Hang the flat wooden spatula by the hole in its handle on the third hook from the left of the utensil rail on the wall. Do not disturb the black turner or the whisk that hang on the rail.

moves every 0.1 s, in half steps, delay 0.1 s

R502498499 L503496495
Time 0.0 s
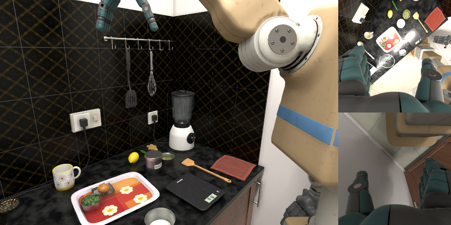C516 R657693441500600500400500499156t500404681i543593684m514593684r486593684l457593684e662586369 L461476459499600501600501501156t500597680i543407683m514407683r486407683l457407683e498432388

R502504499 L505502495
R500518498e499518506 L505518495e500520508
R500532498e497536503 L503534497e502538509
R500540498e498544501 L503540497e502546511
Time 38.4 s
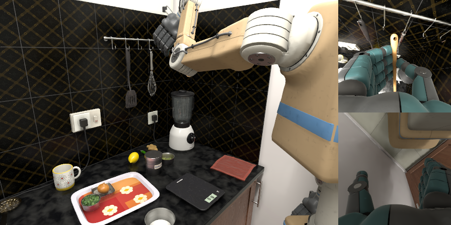C516 R662692436500600500400500499156t500404681i543593684m514593684r486593684l457593684e664584364 L492493545457572554560478577006t500517679i543485683m514485683r486485683l457485683e514506453

L483490502500498467500
L483490502500498467500
L481490502501500469500
L479492503501500469500
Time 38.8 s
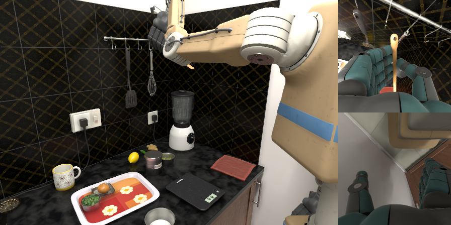C516 R662692436500600500400500499156t500404681i543593684m514593684r486593684l457593684e664584364 L488492546475581553552464578006t500517679i543485683m514485683r486485683l457485683e509497451

L477490503502498467500
L479490501501498469500
L484490500502500476500
L490492500502500484500
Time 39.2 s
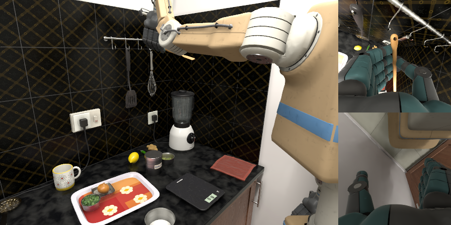C516 R662692436500600500400500499156t500404681i543593684m514593684r486593684l457593684e664584364 L483491547494584553542454578006t500517679i543485683m514485683r486485683l457485683e506487449

hold
L503494495
hold
hold
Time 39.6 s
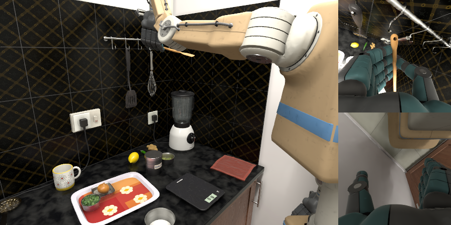C516 R662692436500600500400500499156t500404681i543593684m514593684r486593684l457593684e664584364 L482491548496584554540452578006t500517679i543485683m514485683r486485683l457485683e506485449

hold
hold
L499496498
L494498501
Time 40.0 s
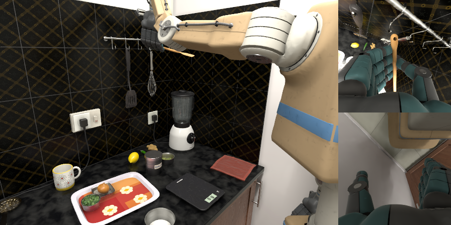C516 R662692436500600500400500499156t500404681i543593684m514593684r486593684l457593684e664584364 L482491548496584554540452578006t500517679i543485683m514485683r486485683l457485683e506485449

L491498502
L489496503
L489500502
L494504501
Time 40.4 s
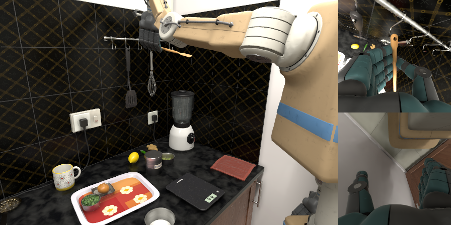C516 R662692436500600500400500499156t500404681i543593684m514593684r486593684l457593684e664584364 L479492550497584553540452578006t500517679i543485683m514485683r486485683l457485683e507481450

L497506497
L501506496
L503508495
L503506495
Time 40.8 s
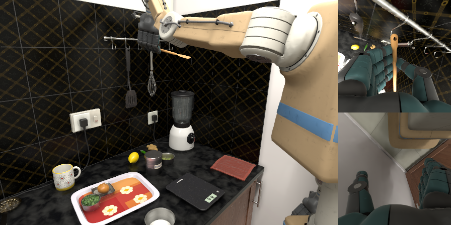C516 R662692436500600500400500499156t500404681i543593684m514593684r486593684l457593684e664584364 L477494550496584554540452578006t500517679i543485683m514485683r486485683l457485683e507483449

L503506495
L503506495
L503506495
L503506495
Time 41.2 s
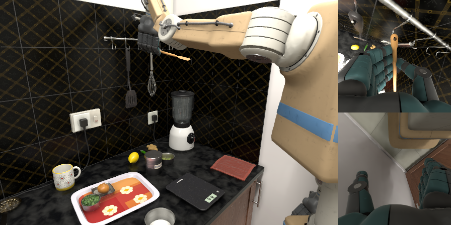C516 R662692436500600500400500499156t500404681i543593684m514593684r486593684l457593684e664584364 L477496550496584554540452578006t500517679i543485683m514485683r486485683l457485683e506484449

L503506495
L503506495
L503504495
hold
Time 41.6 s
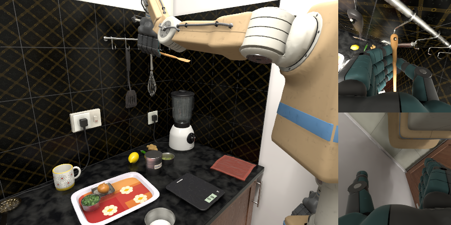C516 R662692436500600500400500499156t500404681i543593684m514593684r486593684l457593684e664584364 L477498551496584554540452578006t500517679i543485683m514485683r486485683l457485683e506486449

hold
L505496495502500500500
hold
hold
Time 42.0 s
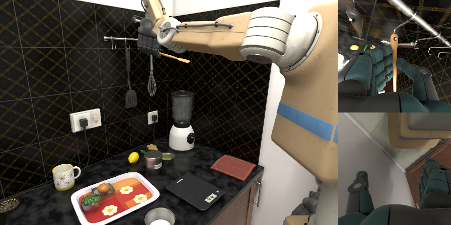C516 R662692436500600500400500499156t500404681i543593684m514593684r486593684l457593684e664584364 L477498551496584554540452578006t500517679i543485683m514485683r486485683l457485683e505487449

hold
hold
L504496493
hold
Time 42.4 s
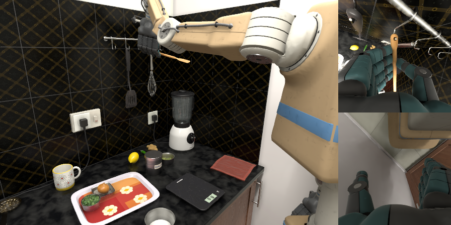C516 R662692436500600500400500499156t500404681i543593684m514593684r486593684l457593684e664584364 L477498551496584554540452578006t500517679i543485683m514485683r486485683l457485683e505487449

L504496493
L506496493
hold
hold
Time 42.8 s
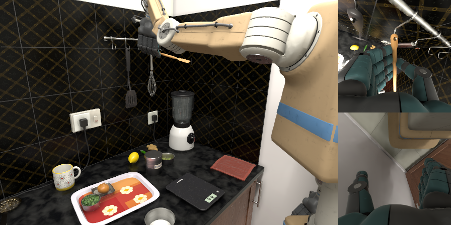C516 R662692436500600500400500499156t500404681i543593684m514593684r486593684l457593684e664584364 L477498550496584554540452578006t500517679i543485683m514485683r486485683l457485683e505488449

L503500495501502502500t500482493
L503504495502502507500
L502508492505504514500
L502512492508508518500
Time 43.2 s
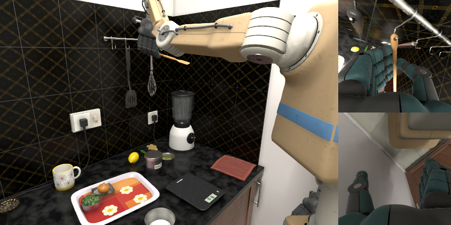C516 R662692436500600500400500499156t500404681i543593684m514593684r486593684l457593684e664584364 L477500550492583556545453576006t500517679i543485683m514485683r486485683l457485683e503492448

L498516491509508521500
L498514493509508523500
L497514495509508523500
L497514495509508523500
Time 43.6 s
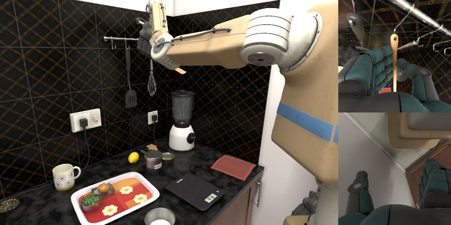C516 R662692436500600500400500499156t500404681i543593684m514593684r486593684l457593684e664584364 L476504550482576562557456570006t500517680i543485683m514485683r486485683l457485683e499504443

L495514495508506525500
L495512497507506524500
L495512497507506522500
L494512499507504522500
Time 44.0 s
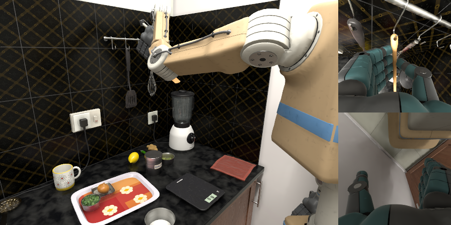C516 R662692436500600500400500499156t500404681i543593684m514593684r486593684l457593684e664584364 L474507550472568567567464565006t500517680i543485683m514485683r486485683l457485683e496512439

L492512498508504525500
L492512498508504525500
L490510500507504524500
L490510500507504524500
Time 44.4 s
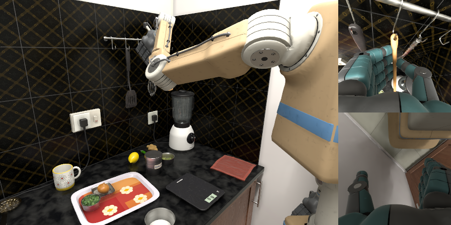C516 R662692436500600500400500499156t500404681i543593684m514593684r486593684l457593684e664584364 L471510550462558572575474561006t500517680i543485683m514485683r486485683l457485683e495520435

L491510502509502523500
L491510502511500523500
L489510502511500523500
L489508503511500523500
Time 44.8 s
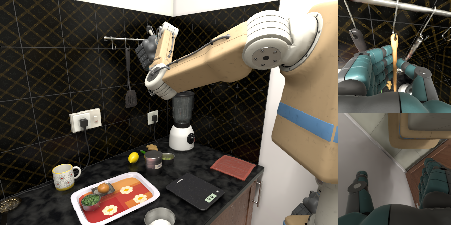C516 R662692436500600500400500499156t500404681i543593684m514593684r486593684l457593684e664584365 L468512552453545576580484558006t500517680i543485683m514485683r486485683l457485683e495528431

L488508505511500521500
L488508507513500522500
L488506507515500522500
L486506507515500522500
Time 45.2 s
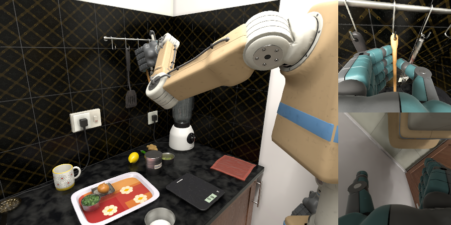C516 R662692436500600500400500499156t500404681i543593684m514593684r486593684l457593684e664584365 L465514554447528580582492557006t500517680i543485683m514485683r486485683l457485683e496535428

L486506507516498520500
L488504507516498518500
L492502506513500515500
L495500505510500511500
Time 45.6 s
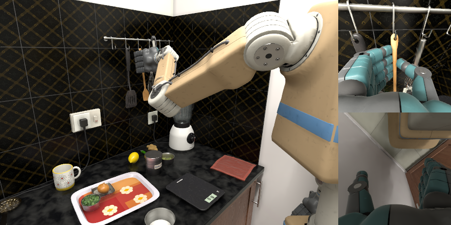C516 R662692436500600500400500499156t500404681i543593684m514593684r486593684l457593684e664584365 L462516556444512582582498557006t500517680i543485683m514485683r486485683l457485683e498541425

hold
hold
hold
Lt500491496i500505498m500505498r500505498l500505498
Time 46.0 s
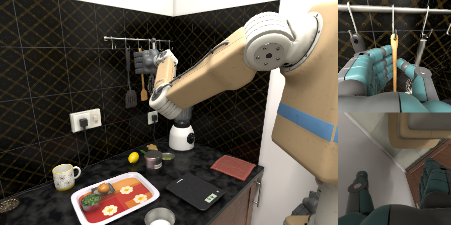C516 R662692436500600500400500499156t500404681i543593684m514593684r486593684l457593684e664584365 L461516557443509582582498557006t500517680i543485683m514485683r486485683l457485683e499542425

Lt500501500i500501500m500501500r500501500l500501500
Li500499500m500499500r500499500l500499500
Lt500501500i500498500m500498500r500498500l500498500
Lt500501500i500497500m500497500r500497500l500497500
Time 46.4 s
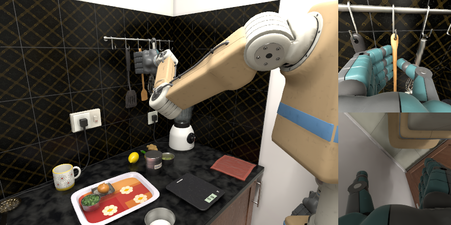C516 R662692436500600500400500499156t500404681i543593684m514593684r486593684l457593684e664584365 L461516557443509582582498557010t500520680i543484683m514484683r486484683l457484683e499542425

Lt500502500i500497500m500497500r500497500l500497500
Lt500505500i500495500m500495500r500495500l500495500
Lt500505500
hold
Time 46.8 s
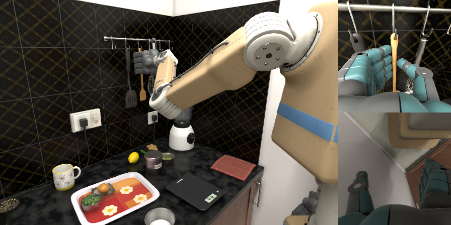C516 R662692437500600500400500499156t500404681i543593684m514593684r486593684l457593684e664584365 L461516557443509582582498557017t500523680i543479683m514480683r486479683l457480683e499542425

hold
L509494490i500499500m500499500r500499500l500499500
L518492476
L528492460
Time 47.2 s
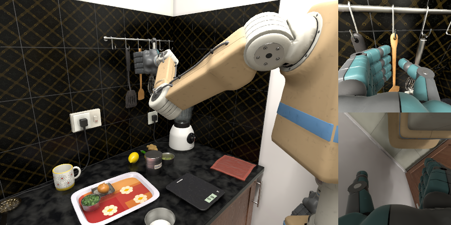C516 R662692437500600499400500499156t500404681i543593684m514593684r486593684l457593684e664584365 L462516555443509582582498557021t500525680i543478683m514478683r486478683l457478683e498543423

L538492445
L542500438
L544506437
L543512440
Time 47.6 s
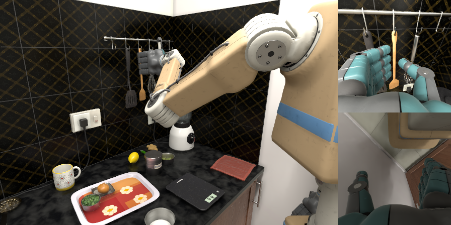C516 R662692436500600500400500499156t500404681i543593684m514593684r486593684l457593684e664584365 L471517542443509582582498557021t500525680i543478683m514478683r486478683l457478683e496548414

L543514440500500502500
L543516440
L544516439
L538512445
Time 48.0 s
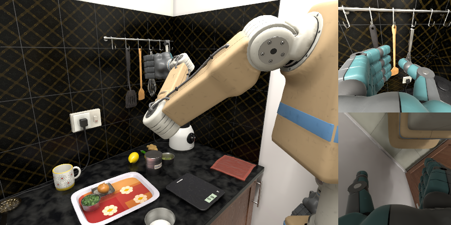C516 R662692436500600500400500499156t500404681i543593684m514593684r486593684l457593684e664584365 L480521529443509582582499557021t500525680i543478683m514478683r486478683l457478683e496554405

L530508460
L518504476
L509500490
hold
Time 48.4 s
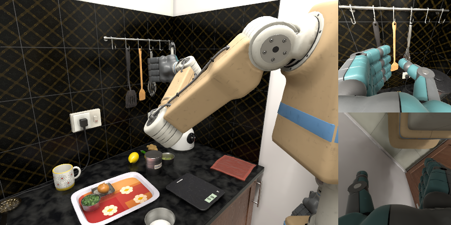C516 R662692436500600500400500499156t500404681i543593684m514593684r486593684l457593684e664584365 L484523524443509582582498557021t500525680i543478683m514478683r486478683l457478683e497557401

hold
hold
hold
hold
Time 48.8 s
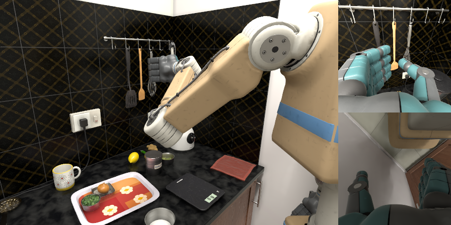C516 R662692436500600500400500499156t500404681i543593684m514593684r486593684l457593684e664584365 L484522524443509582582498557021t500525680i543478683m514478683r486478683l457478683e497557401

L502494499
hold
hold
hold
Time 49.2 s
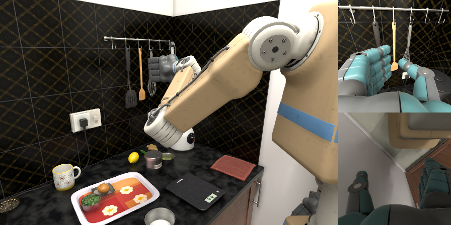C516 R662692436500600500400500499156t500404681i543593684m514593684r486593684l457593684e664584365 L484522524443509582582498557021t500525680i543478683m514478683r486478683l457478683e497557402

hold
hold
hold
hold
